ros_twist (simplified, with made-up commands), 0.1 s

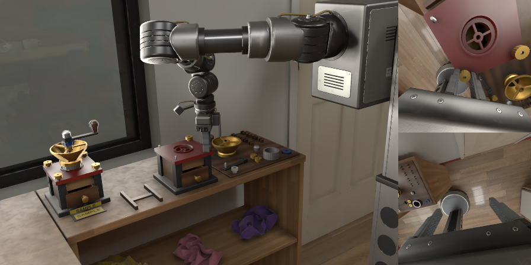R 455 -283 368, 0 0 -100, 0 -100 0, 110. L 372 392 127, 0 -1 -100, 77 -63 0, 24. Base. Camera -781 1090 674, 81 -47 -35, -52 -85 -5

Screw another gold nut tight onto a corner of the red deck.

right_twist: {linear: {x: 0.000, y: 0.000, z: 0.000}, angular: {x: 0.00, y: 0.00, z: 0.00}}
right_gripper: {position: 0.110}
left_twist: {linear: {x: 0.000, y: 0.000, z: 0.000}, angular: {x: 0.00, y: -0.01, z: -1.91}}
left_gripper: {position: 0.000}
cmd_vel: {linear: {x: 0.000, y: 0.000}, angular: {z: 0.00}}
